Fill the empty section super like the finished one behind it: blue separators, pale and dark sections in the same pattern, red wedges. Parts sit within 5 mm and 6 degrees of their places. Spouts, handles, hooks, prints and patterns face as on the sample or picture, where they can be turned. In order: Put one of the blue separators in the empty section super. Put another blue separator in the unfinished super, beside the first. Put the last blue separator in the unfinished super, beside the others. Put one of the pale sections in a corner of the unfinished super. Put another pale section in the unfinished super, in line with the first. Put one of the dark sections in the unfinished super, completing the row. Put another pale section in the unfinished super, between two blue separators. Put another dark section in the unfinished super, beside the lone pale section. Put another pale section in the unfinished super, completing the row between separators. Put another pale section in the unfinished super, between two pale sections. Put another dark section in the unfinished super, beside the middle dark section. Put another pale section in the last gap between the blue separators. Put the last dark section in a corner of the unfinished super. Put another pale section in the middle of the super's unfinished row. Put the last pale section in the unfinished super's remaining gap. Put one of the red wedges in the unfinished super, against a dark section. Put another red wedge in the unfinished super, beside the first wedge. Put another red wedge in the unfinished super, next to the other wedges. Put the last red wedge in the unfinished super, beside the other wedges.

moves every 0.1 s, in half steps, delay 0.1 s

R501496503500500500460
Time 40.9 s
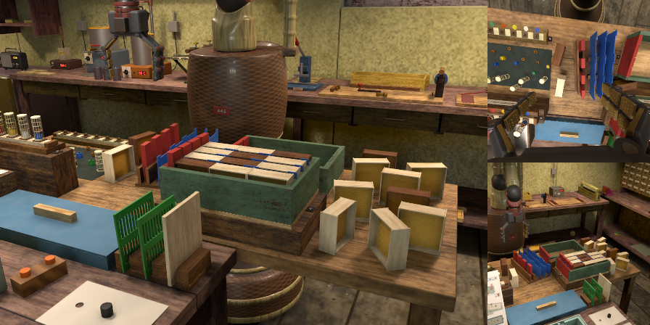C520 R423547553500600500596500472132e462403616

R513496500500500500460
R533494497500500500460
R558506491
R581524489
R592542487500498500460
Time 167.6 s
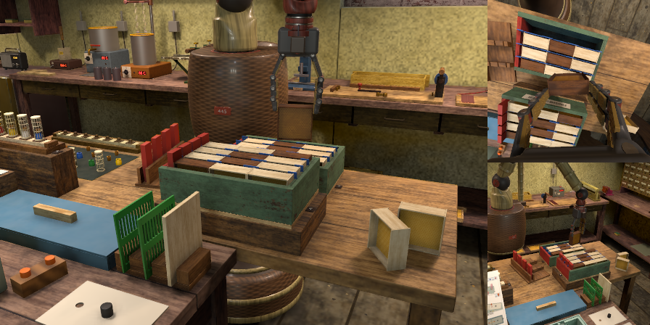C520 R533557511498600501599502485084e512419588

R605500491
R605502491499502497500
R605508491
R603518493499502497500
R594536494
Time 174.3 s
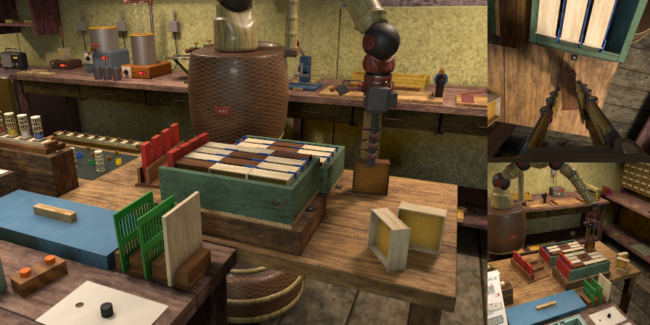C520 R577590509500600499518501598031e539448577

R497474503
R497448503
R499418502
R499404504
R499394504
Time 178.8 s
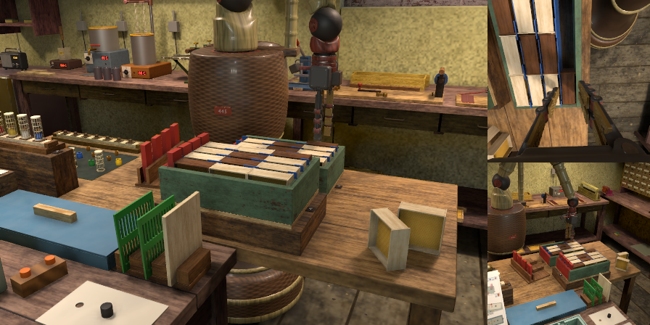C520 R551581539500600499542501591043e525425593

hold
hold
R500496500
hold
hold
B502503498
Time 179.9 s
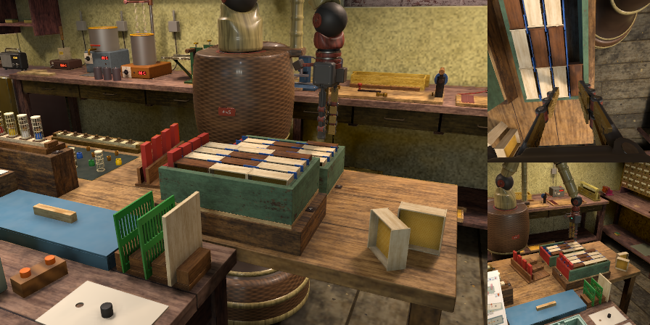C520 R553579530500600498546501589043e530424585

B527551469
B524546472
B519536478
B512523486
B505510494
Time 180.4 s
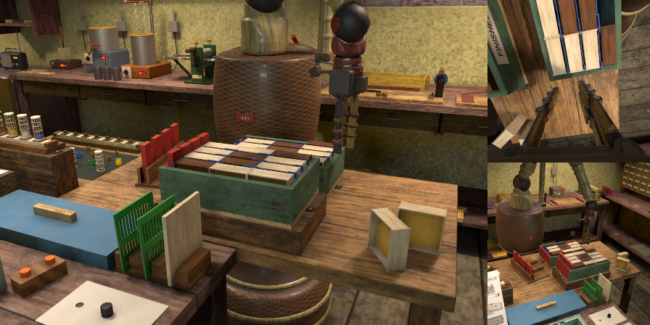C520 R558579504499600499555501584043e540423563

hold
hold
hold
hold
hold
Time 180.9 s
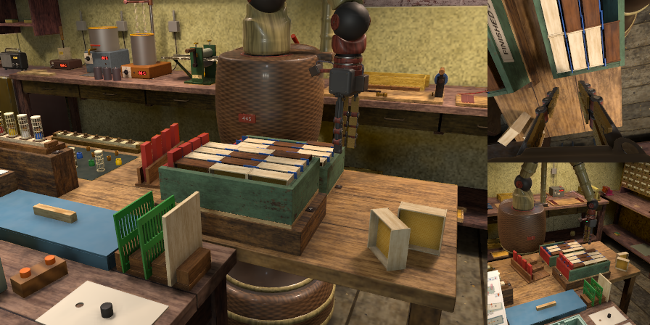C520 R558578503500600499556501583043e541423560

hold
hold
hold
hold
R501494498500500500503
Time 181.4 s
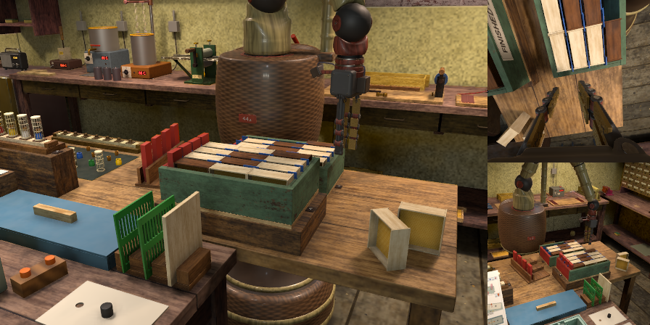C520 R558579502499600499556501583043e541423560

R508484484
R516476463500498500500
R528478436500496500500
R536490413500496500500
R541498398500496500500
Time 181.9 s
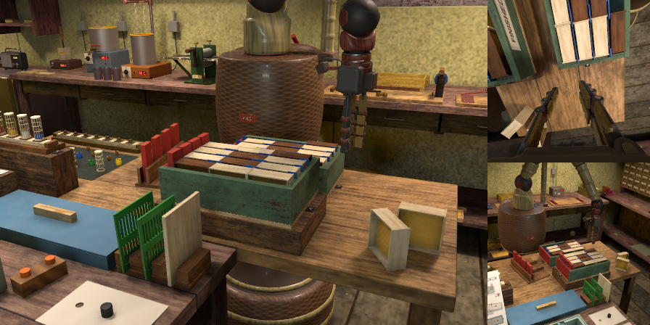C520 R561576494499600499554501584046e542424558

R541504398500494500500
R543504401
R542504402499496497500
R542506402499494497500
R540508402
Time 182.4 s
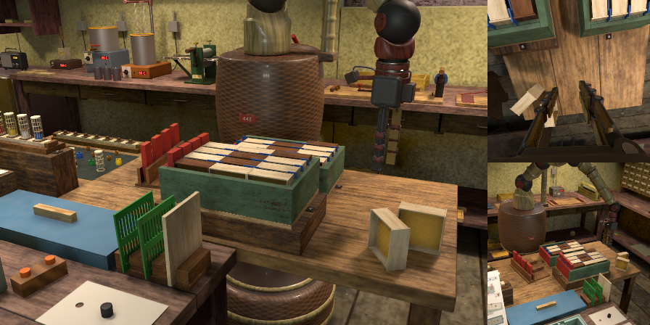C520 R573577467499600501551500586046e548440544

R540512408496496499500
R534514419496496499500
R522514444
R513512469
R506506489
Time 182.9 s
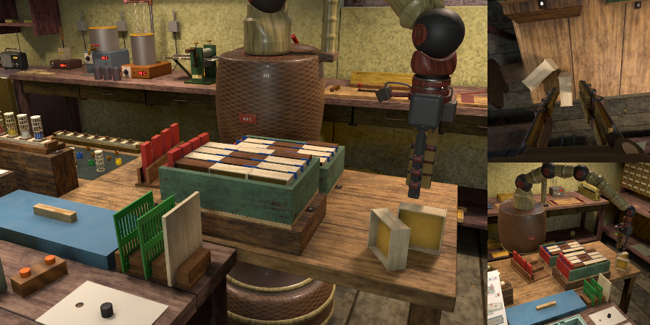C520 R582581444500600501548500588046e552461533

R501504498498498499500
hold
hold
hold
hold
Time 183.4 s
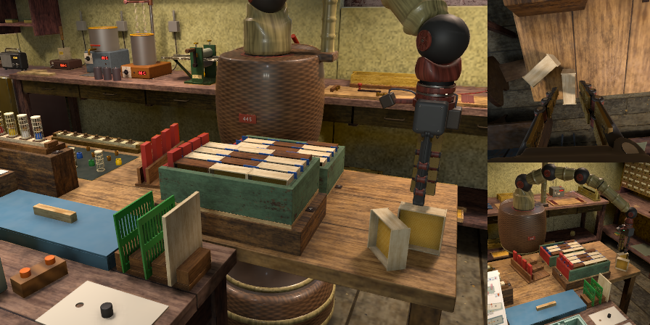C520 R583583442500600500547500588046e552465532

R499508504
R499520504
R497528503
R497522501
R499512504
hold
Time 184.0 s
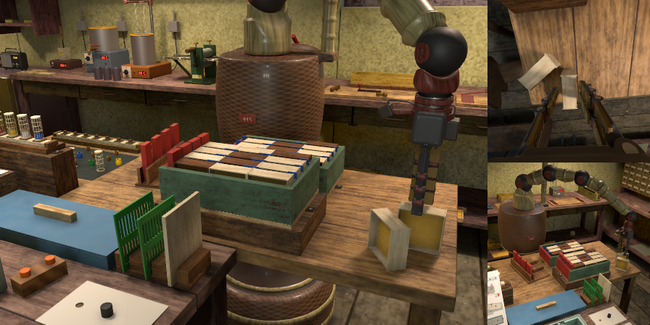C520 R582589442500600500547500588046e553469531

hold
R499494504498500499482
hold
hold
R499498502
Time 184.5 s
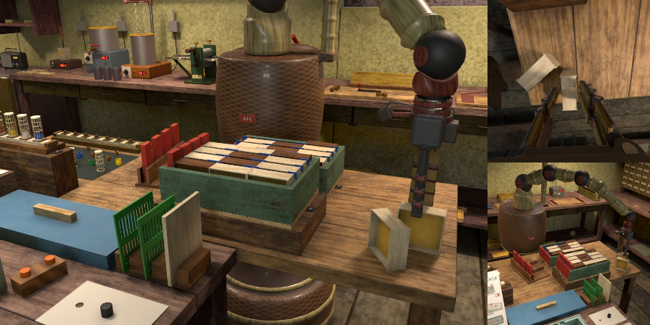C520 R582589442500600499547501588046e553468531

hold
R499496504
hold
hold
R499496504500500500496
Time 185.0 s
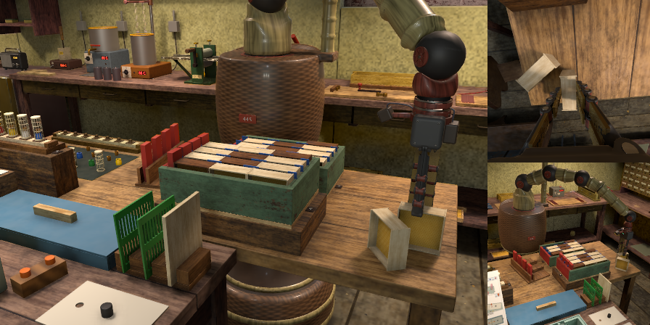C520 R582590442500600499547501588031e553469531

hold
hold
hold
hold
hold
R499470504
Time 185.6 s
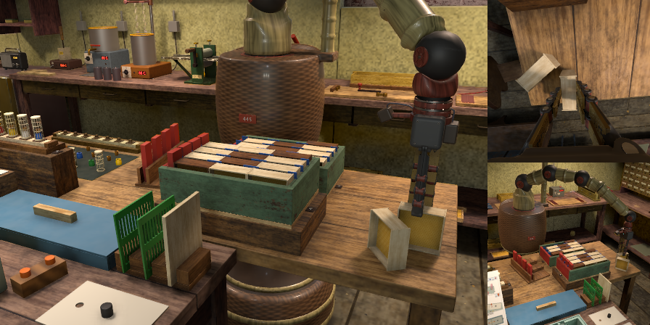C520 R582590442500600499547500588031e553469531

R499442502
R499410502
R497398508
R493390514
R485398531
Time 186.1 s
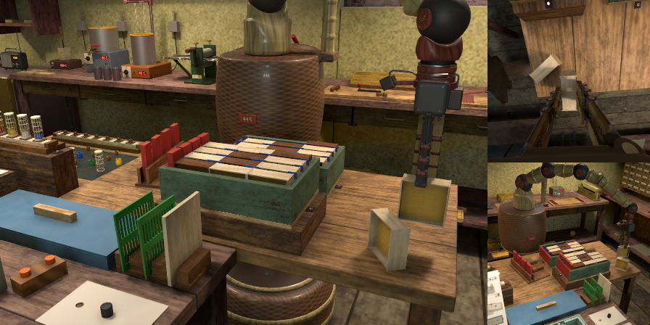C520 R582572443500600499547501588031e552458534

R470424559
R458450585502498501500
R452474597
R451486599
R450496601502498501500
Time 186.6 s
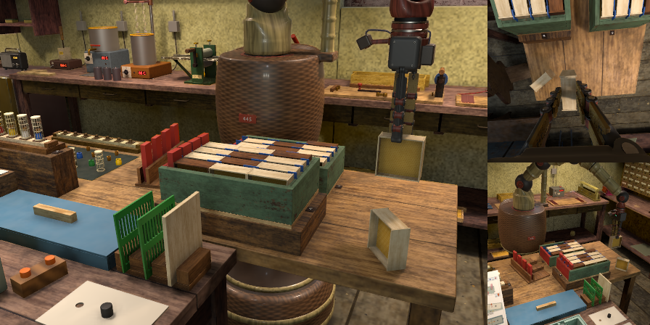C520 R573557461500600498546501589031e546434546

R450498601
R449498600
R449498600
R450498601502498501500
R450498601
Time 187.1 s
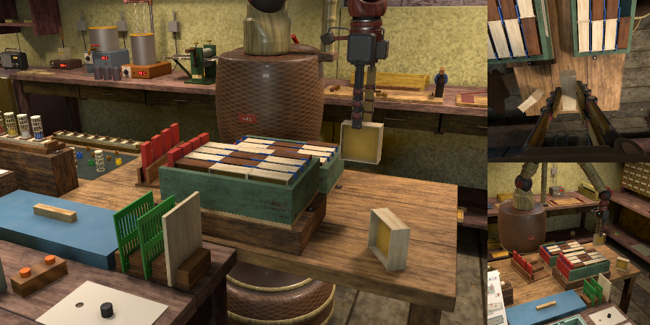C520 R560558487501600498545501589031e539418561

R450498601
R450498601502498501500
R450500601
R449500600
R449498600
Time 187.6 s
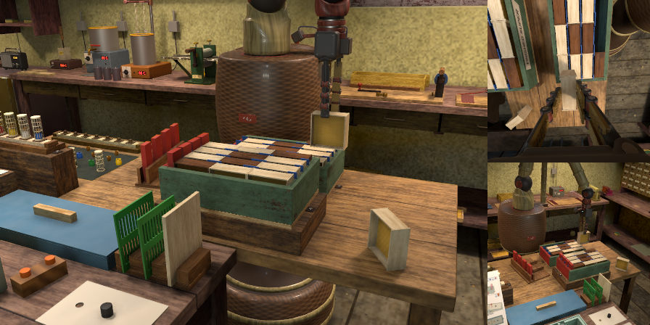C520 R548559513501600499544501590031e533408575

R451498599502498501500
R450500601
R452502597
R455506590
R461508579
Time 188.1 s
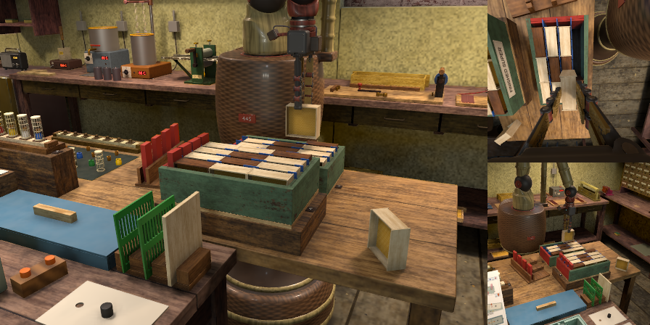C520 R535560538501600499543501590031e526401590

R472510558501498503500
R483510534
R492508516
R495506507
hold
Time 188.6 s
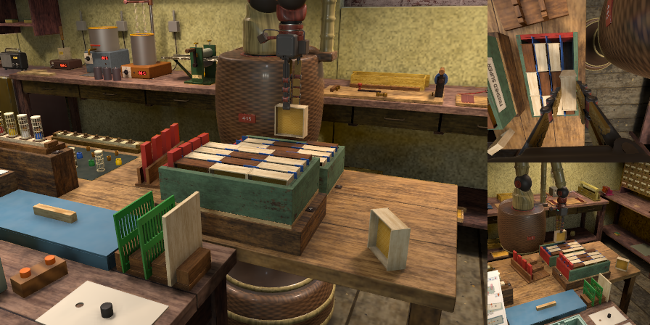C520 R530563549500600499542501591031e524400595

R499498504
hold
hold
R499504504
R501512504
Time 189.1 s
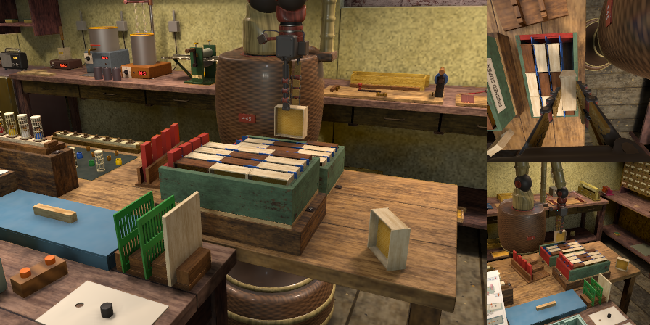C520 R530563549499600499542501591031e524400595

R499516504
R498516499
R496518499
R498522499
R500538500
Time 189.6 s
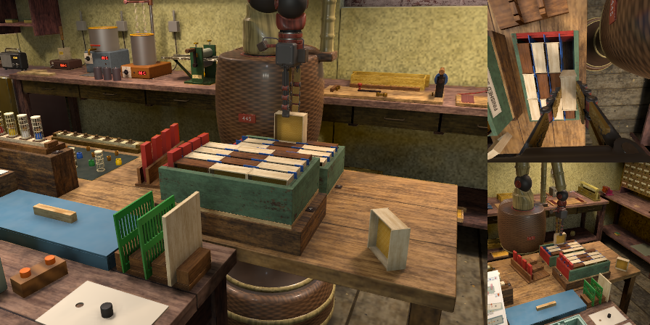C520 R529569548499600500542500591031e524403590

R504552501498500499500
R506560502
R508556501
R506544502
R501528503498500499512
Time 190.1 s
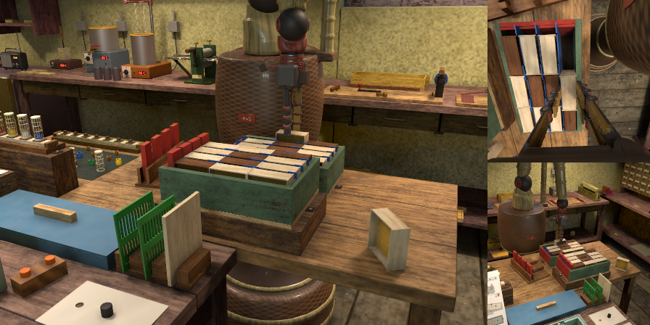C520 R531583548500600499542501591031e526412578

R499514504
hold
hold
hold
hold
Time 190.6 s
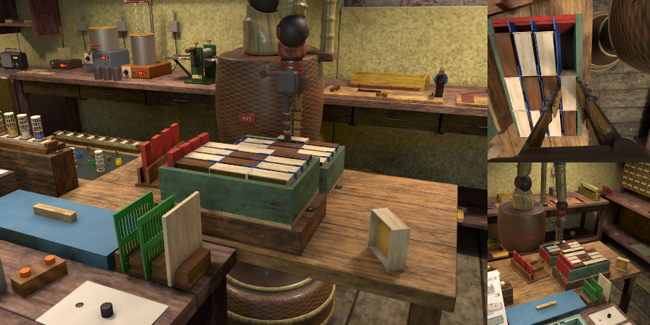C520 R531586548500600499542501591035e527416575

hold
hold
hold
hold
R499472502500500500503
R501442498
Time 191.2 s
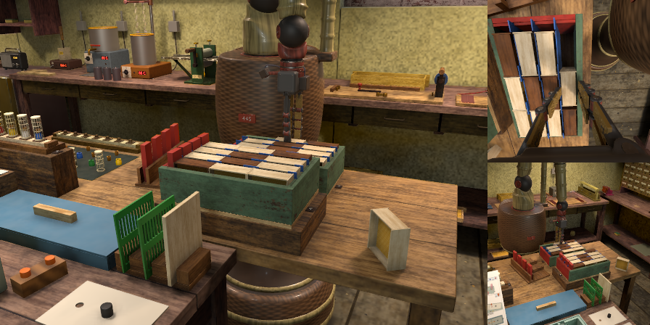C520 R531586548500600499542501591043e527416575

R508420479500506500500
R512416460502512501500
R522434427502518501500
R529460404501522498500
R533482393501526498500
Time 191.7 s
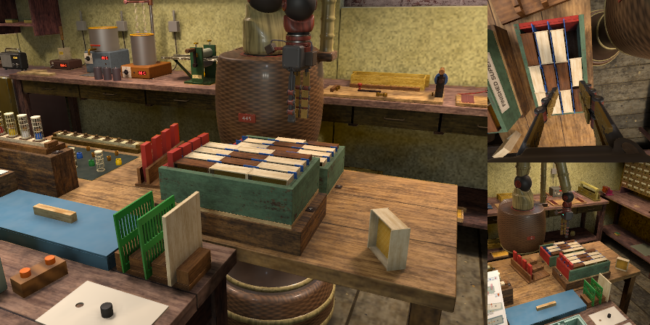C520 R534568537500600499551501586046e526406584

R532490388500528500500
R533494393500528500500
R532496395498526499500
R532496395498526499500
R533496393498526499500
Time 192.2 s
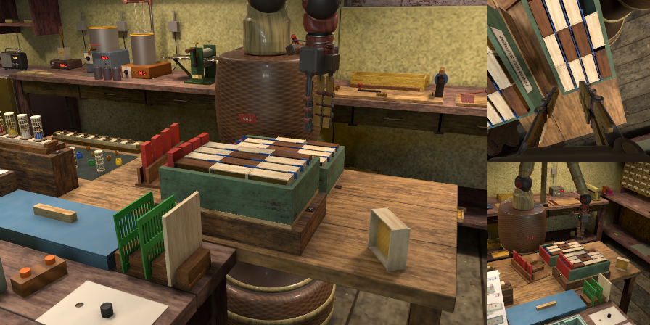C520 R543567507500600500570500571046e531412570

R533496391498526499500
R531496392496526499500
R531496392496528499500
R532496395498528499500
R533496393498526499500
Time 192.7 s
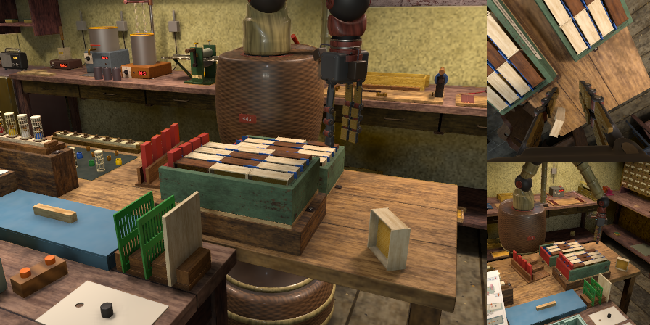C520 R552567478500600500586500552046e535424555

R533496393498526499500
R533496393498526499500
R532500395498526499500
R532512395496526501500
R530524400496524501500
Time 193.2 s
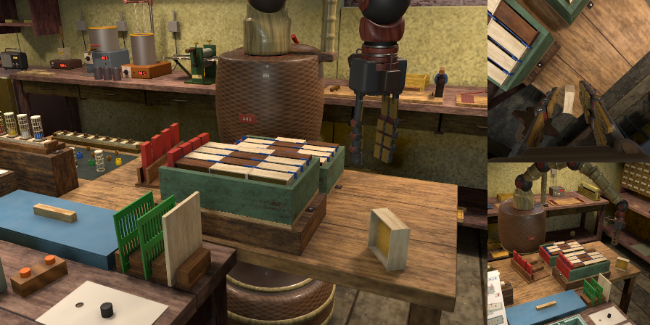C520 R560567449500600501596500530046e539442540

R524546423496518499500
R514562450498514499500
R505558481
R501538496
R499516504
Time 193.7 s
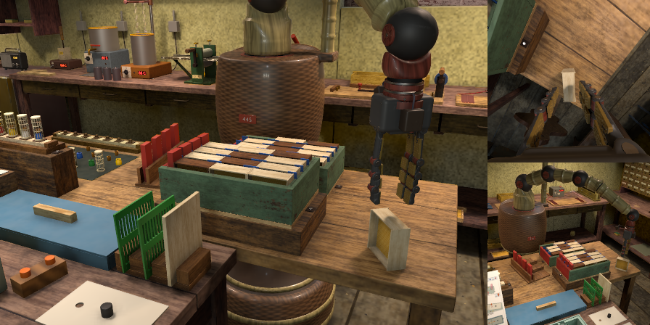C520 R565581434500600501599500517046e543467528

R498508506
hold
hold
hold
hold
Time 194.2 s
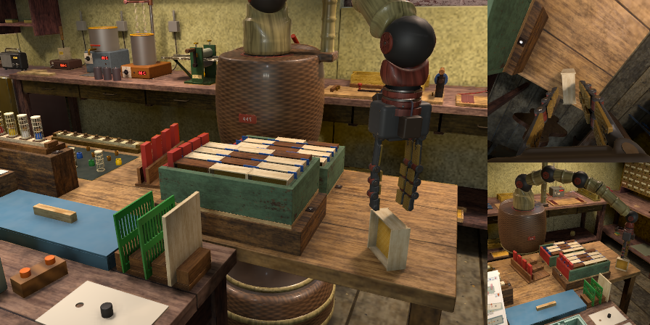C520 R565583434500600500599500517046e543469528

hold
hold
hold
R498494506
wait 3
R499510504
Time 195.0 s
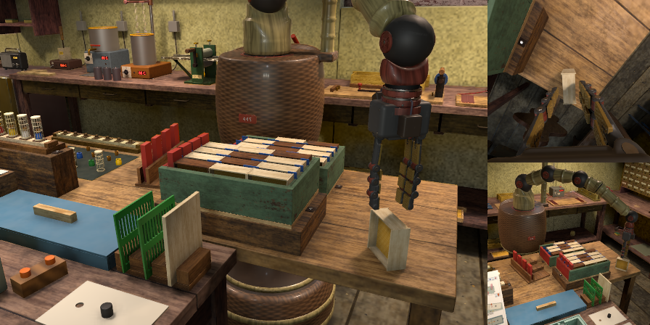C520 R565583434500600500599500517046e543468528

R499522504
R498530506500502500500
R499522504
R499512504
hold
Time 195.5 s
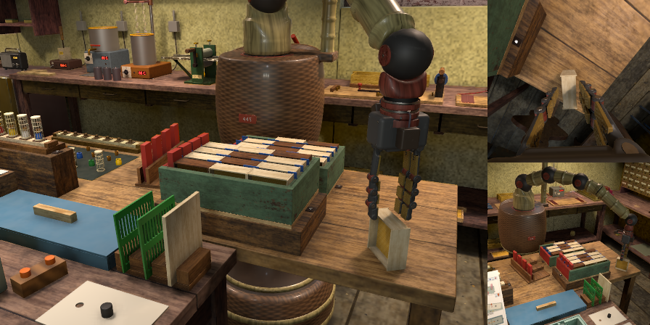C520 R565589434500600500599500516046e543472527

hold
R501494504498500499482
R501498504
R499498504
hold
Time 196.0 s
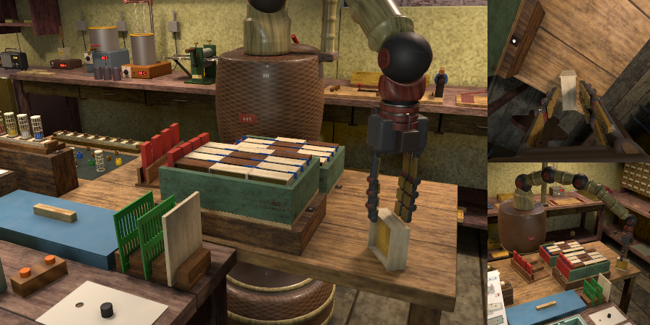C520 R565589434500600499599500516046e543472527

hold
hold
hold
hold
hold
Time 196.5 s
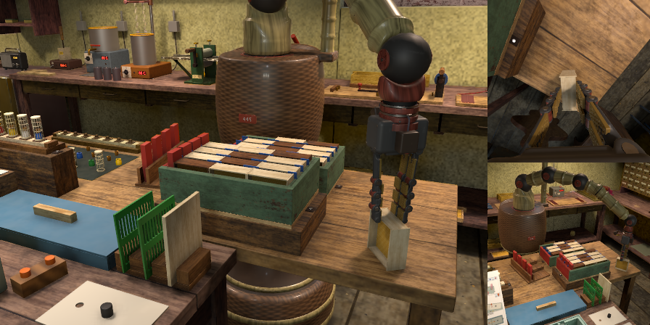C520 R565590434500600499599500516031e543472527

R499494504500500500496
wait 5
R499470504
R499442504
R499410502
R500396506
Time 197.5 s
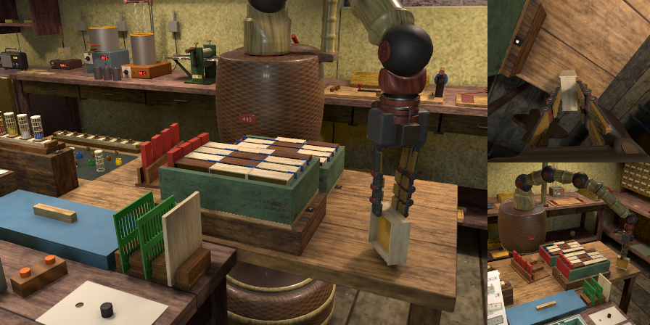C520 R565584434500600499599500516031e543468528

R501384503
R498386506
R493390512502498501500
R487398529502494501500
R474420559500488500500
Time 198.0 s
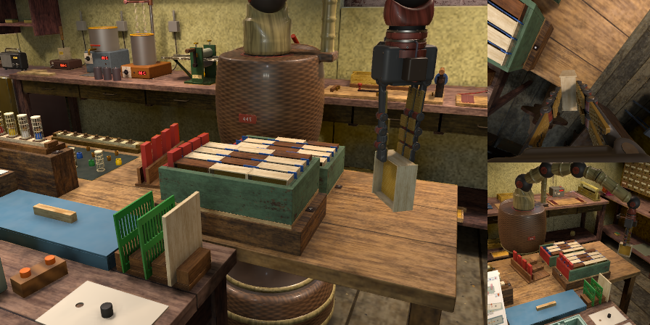C520 R564557435500600499599500517031e542451533

R462448586500482500500
R454474603503478499500
R454486603503476499500
R454498603502478501500
R454502603501478503500
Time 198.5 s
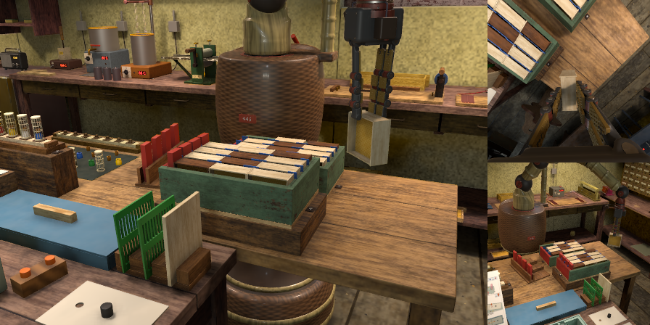C520 R555545456501600499595500533031e536426549

R454502604502476501500
R454500604502476501500
R454500604502478501500
R454500603502478501500
R454500603502478501500
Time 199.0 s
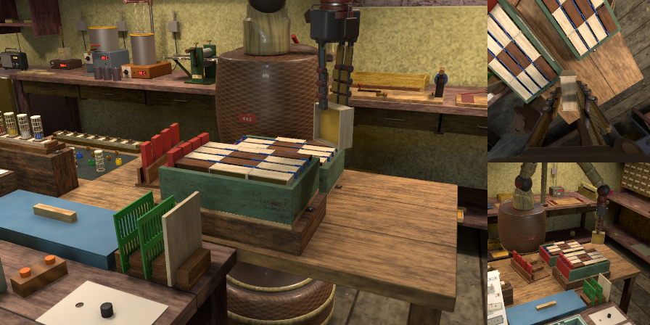C520 R543546482500600498586500551031e530412565

R454502603502478501500
R454502603502476501500
R454500603502476501500
R456500603502478501500
R454500603500478500500
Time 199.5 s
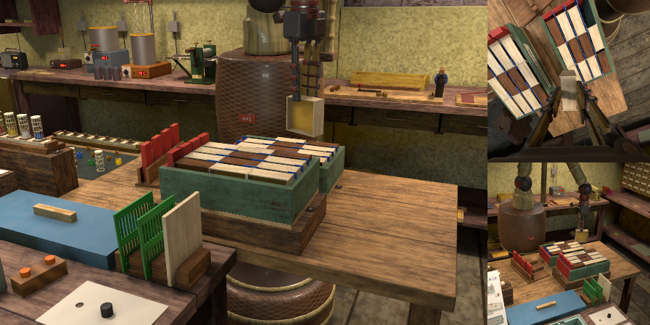C520 R532548509501600499573500568031e524402582

R454502604502478501500
R454500604501478503500
R454502603501478503500
R455506601502476501500
R455514601502478501500
